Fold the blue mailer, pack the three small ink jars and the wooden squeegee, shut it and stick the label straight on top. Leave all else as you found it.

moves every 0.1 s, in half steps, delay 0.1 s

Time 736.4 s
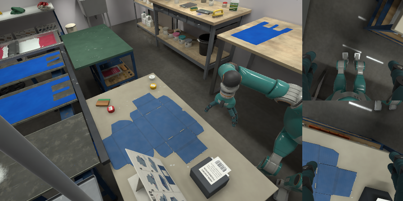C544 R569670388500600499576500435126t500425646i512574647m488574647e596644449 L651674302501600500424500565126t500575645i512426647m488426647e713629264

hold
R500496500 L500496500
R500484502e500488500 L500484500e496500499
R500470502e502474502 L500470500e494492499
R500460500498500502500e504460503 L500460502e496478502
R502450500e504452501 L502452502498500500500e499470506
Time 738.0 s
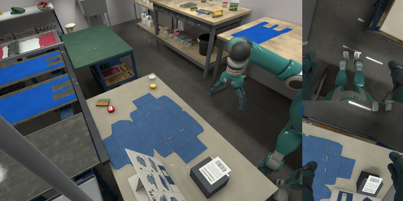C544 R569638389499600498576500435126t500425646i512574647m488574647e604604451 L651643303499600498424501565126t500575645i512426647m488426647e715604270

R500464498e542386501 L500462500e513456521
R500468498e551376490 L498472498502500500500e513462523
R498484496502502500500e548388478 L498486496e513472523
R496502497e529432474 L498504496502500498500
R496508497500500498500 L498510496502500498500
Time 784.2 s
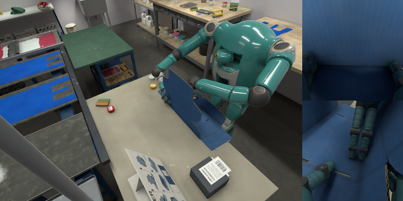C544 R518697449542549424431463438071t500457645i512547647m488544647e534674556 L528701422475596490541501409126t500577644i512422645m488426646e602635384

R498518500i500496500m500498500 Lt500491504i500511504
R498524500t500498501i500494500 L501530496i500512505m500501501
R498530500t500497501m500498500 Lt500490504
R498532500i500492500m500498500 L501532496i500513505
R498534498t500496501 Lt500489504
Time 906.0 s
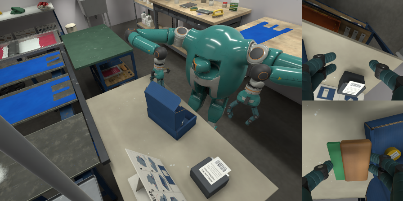C544 R493671450481597488555500416062t500456645i512536647m488536647e457610520 L589664378483597480576499434060t500539645i512462647m488462646e671617379

R570506417500480500500e522518386
R550514419500488500500e526518404
R535522425e526520422
R521520443e520516449
R512518464
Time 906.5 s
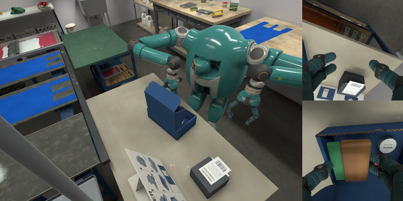C544 R508675428482597486565501424062t500456645i512536647m488536647e463616490 L589664378483597480576500434060t500539645i512462647m488462646e671617379

R506532481
R501548492
R502552500
R507550505
R507548507
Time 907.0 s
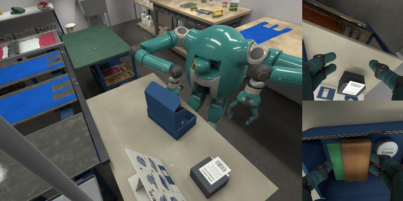C544 R510686425482597486565501424062t500456645i512536647m488536647e465622485 L588664378483597480576500434060t500539645i512462647m488462646e672617379

R504544503
R500542502
R498538498
R496532497
R493524495
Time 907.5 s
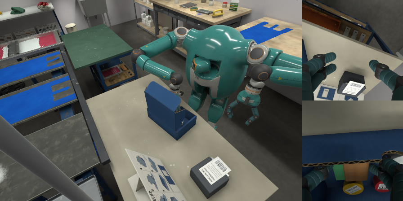C544 R510698425483597486565500424062t500456645i512536647m488536647e466629485 L589664378483597480576500434060t500539645i512462647m488462646e672617379

R494512497
hold
hold
hold
R491504495500502502500
R489502493
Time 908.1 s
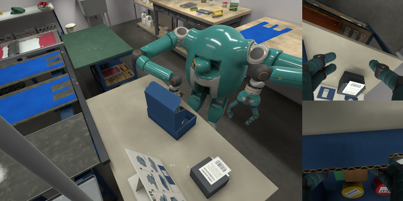C544 R510699425483597485565499424062t500456645i512535646m488535646e466631485 L589664378483597480576500434060t500539645i512462647m488462646e672617379

R491502493
hold
hold
hold
R500500500500500500500
hold
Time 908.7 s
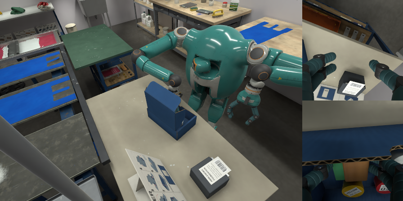C544 R509699424483597485565499424062t500456645i512535646m488535646e465631485 L589664378483597480576500434060t500539645i512462647m488462646e672617379

hold
hold
R500500500500500500500
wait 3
Rt500514499i500490499m500490499
Rt500504500i500497500m500497500
Rt500499500i500501500m500501500
Rt500498500i500502500m500502500
Rt500497500i500503500m500503500
Rt500497500i500504500m500504500
Rt500497500i500504500
Rt500499500
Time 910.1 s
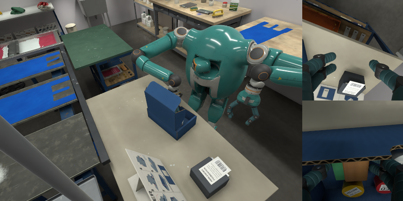C544 R509699424483597485565499424070t500452645i512539647m488539647e465631486 L589664378483597480576500434060t500539645i512462647m488462646e672617379

Rt500503500
Rt500503500
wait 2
R502476502500500502500 Lt500504500i500496500m500496500
R502450504
R505434505i500503500m500504500 Lt500503500i500497500
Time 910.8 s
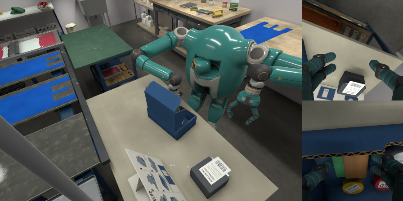C544 R509694424482597484565500424070t500453645i512541647m488541647e465628485 L589664378483597480576500434065t500542645i512460647m488460646e672617379

R505430507
R503442510500500498500i500503500
R502458514497502494500
R494460531488502485500
R486456550477502475500 L494500503
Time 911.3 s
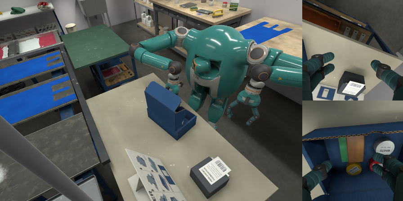C544 R510680427486597482565496424073t500454645i512544647m488544647e464621488 L589664378483597480576500434067t500542645i512459647m488459646e672617379

R476452566470504468500 L472502518500502498500
R471454570467506462500 L442504534500504496500
R464466563464504458500 L413508549501506494500
R456478554464504458500 L397510559501508494500e343526455
R456482548467504462500 L395508560501508494500e351484472
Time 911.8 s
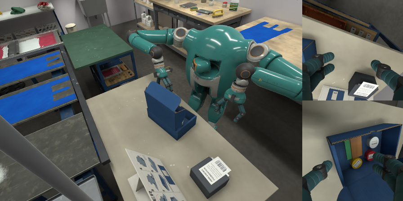C544 R501668445520585452550449430074t500454645i512544647m488544647e458615542 L571666388486597482572498431067t500542645i512459647m488459646e644627368

R457484544467504466500 L402506557501508494500e365466487
R462486535470504471500 L421508544500506496500e391480500
R469490528477504477500 L443510529500504498500e426494505
R475490523481504480500 L454508520e448488506
R479494523483502480500 L458510519502502500500e452486506
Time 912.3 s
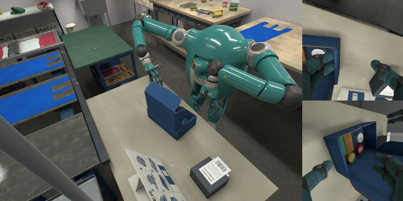C544 R493664454538563433530422444074t500454645i512544647m488544647e470602565 L551668398489598482569495428067t500542645i512459647m488459646e618622367

R480496517484500484500 L464508517502502498500e459494507
R485498506489500489500 L475506511
R488498500493500493500e502514502 L483504508500502500500
R492498497495500493500e499522506 L487504506
R490498499493500491500e499532508 L487502506
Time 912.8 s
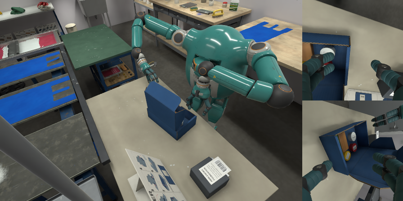C544 R489663456544552427521415452074t500454645i512544647m488544647e472601567 L544669401490598483568494427067t500542645i512459647m488459646e610621369

R486498500493500491500e498538514 L487504506
R484496500491502491500e500540516 L487504506
R486494502493502493500e502532516 L487502506
R488498501495500495500 L487504506
R486498500493500495500 L487504506500502500500
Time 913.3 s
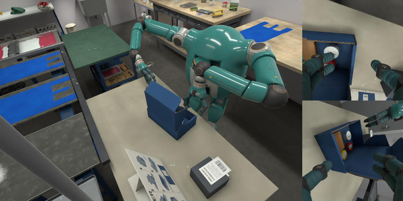C544 R485662456546544423514411457074t500454645i512544647m488544647e472610570 L540671403490598483568494427067t500542645i512459647m488459646e605622369

R486498500493500493500 L487504506
R488500500495502493500e499532506 L487504506
R488500500495502493500e501536508 L485504506
R463494497484502484500e501584510 L466508514500502498500
R430490491472504469500e504648501 L441516526
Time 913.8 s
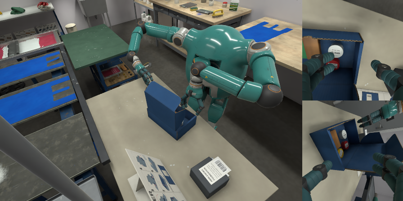C544 R481661456548536420507408462074t500454645i512544647m488544647e471618572 L536672404490598483567494426067t500542645i512459647m488459646e602622371

R414490489465506462500e509670479 L439518526500502498500
R418492486465504462500e515654458 L456516518
R452494468477502475500e509614444 L476526505
R491498445491502489500e501574443 L490546497
R511500442e500548454 L493558493
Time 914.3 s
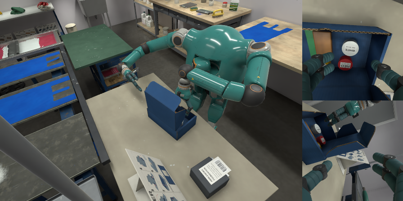C544 R464659447551500414478403487074t500454645i512544647m488544647e473659561 L524680409492598483566493425067t500542645i512459647m488459646e590627376

R519500455e504534467 L493558493
R528500466e507530475 L496554497
R536502467e509532479 L498548500
R527500476e506522485 L500544500
R511498491e503508494 L500542498
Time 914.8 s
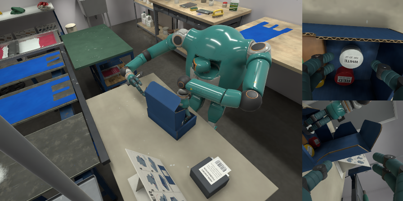C544 R471659437551500414478403487074t500454645i512544647m488544647e475668554 L523694408492598483566493425067t500542645i512459647m488459646e590635377

L500530500
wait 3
Li500499500
hold
hold
L500498498
hold
hold
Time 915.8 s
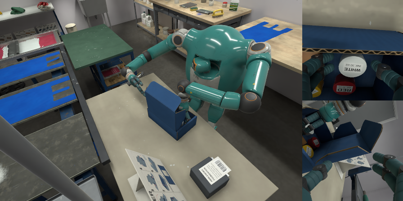C544 R471658437551500414478403487074t500454645i512544647m488544647e475668554 L523698407491598483566493425067t500542645i512459647m488459646e590637377

hold
L500504500
L500510500t500501501
L500514500
L500516500
L502518500
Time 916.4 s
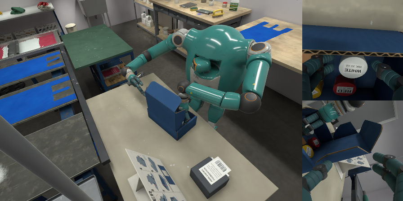C544 R472658437551500414478403487074t500454645i512544647m488544647e475668554 L522699408490598484566494425067t500543646i512460645m488459646e591637378

L502520498t500499499
L504522498i500498502
L504522498498500496500i500497502
Li500496503
hold
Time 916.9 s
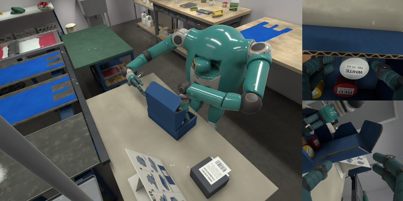C544 R472659437551500414478403487074t500454645i512544647m488544647e475668554 L522699408489598486566496425066t500542645i512461645m488459646e592638377

Li500495504
L504522498i500494504
hold
Li500493504
R500500498t500502500i500498500m500498500 Li500492504
R516502496500500502500t500505500i500495500m500495500 Li500491503
R539504493499502504500t500505500 Li500490503
R549502492493502511500t500505500i500495500m500495500
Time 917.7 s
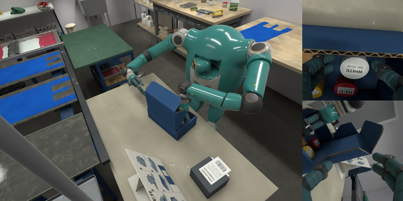C544 R473659437551500414479403487070t500455645i512543647m488543647e476668554 L522699408489598486566497425065t500542645i512462646m488459646e592638377

R550500494488500520500i500498500m500498500 Li500489503
R545498490485500526500t500509499i500493499m500493499 Li500489503
R538500483485500528500t500515498i500488499m500488499 L504524498i500488503
R533500476485500528500t500500501i500500501m500500501e500510486
R527500470483500528500t500495501i500504501m500504501e498512480 Li500487503
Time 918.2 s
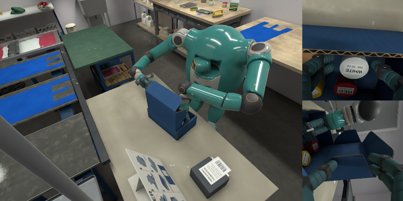C544 R487659434550500413500400500047t500468644i512532646m488532646e479673554 L522699408489598486566497425065t500542645i512461646m488459646e592638377

R520502469485500526500t500490501
R514502466487500524500t500493500 Li500486502
R505502457490500517500t500494500 Li500485502
R495502446495500511500t500496500 L504524498
R485502445 Li500485502
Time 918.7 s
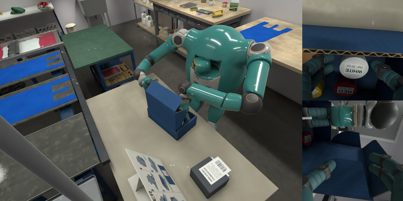C544 R492659424550500413521403512061t500459645i512538647m488538647e478677544 L522699408489598486566497425065t500542645i512461647m488459646e592638377

R476502451t500499500 Lt500501501i500484502
R480502466
R490500485t500501500 Lt500502501i500483502
L502524500t500501500
hold
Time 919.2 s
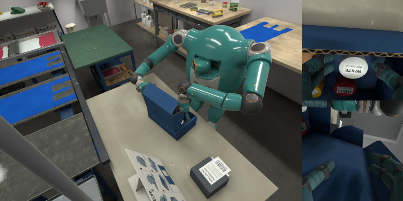C544 R489659415550501413522403512062t500458645i512538647m488538647e476677537 L522699408489598486566496425067t500543646i512460647m488459646e592638377

Rt500501501 Li500483501
R510502513t500502501
R524504533498498500500t500502500e511500537 Lt500501499i500482501
R536502548
R543500555500498500500
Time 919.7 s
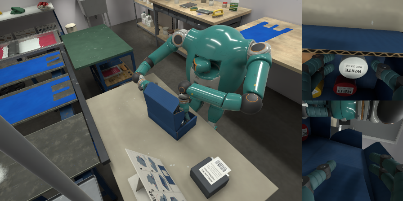C544 R494659422550500414523403513060t500461646i512538647m488538647e478676544 L522699408489598486566496425066t500542646i512460647m488459646e592638377

R543502551 L502508500i500481501
R536500544 L502484500
R522498533 L502464500i500483500
R505496526 L500452502t500496500i500495498m500503500
R486500530502500498500 L503446506t500485498i500513499m500510499
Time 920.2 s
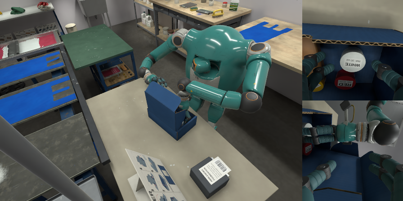C544 R501658434551500414522403513060t500461646i512538647m488538647e483676556 L523692408491598484566494425075t500543645i512442648m488459646e590634377

R467502540505500495500e508486535 L505436509t500475496i500524499m500518498
R452502552507502495500e509480543 L507434511500496500500t500504500i500501499m500497500
R443500564505502495500e516482548 L510438513502492500500i500501500
R449500559505502493500 L514434514508480499500t500512502i500505499m500493501
R460500547503502496500 L518426518512468500500t500507501i500506500m500495501e503444496
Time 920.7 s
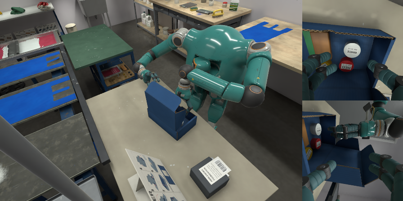C544 R488658448549503413518402507060t500461646i512538647m488538647e486671567 L525673411492599485572496430065t500540645i512455647m488461646e589625376

R475502527502502498500 L520432518510466501500e505438495
R491502509 L516442516510470501500e506456499
L509464511508480501500
L504486503
hold
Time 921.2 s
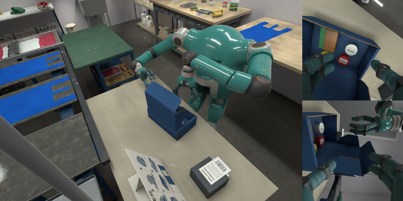C544 R485658452548503412517402506060t500461646i512538647m488538647e487671570 L529660415493599491585501448066t500542646i512459647m488459647e591614376

R498500500
hold
hold
hold
L500504500
hold
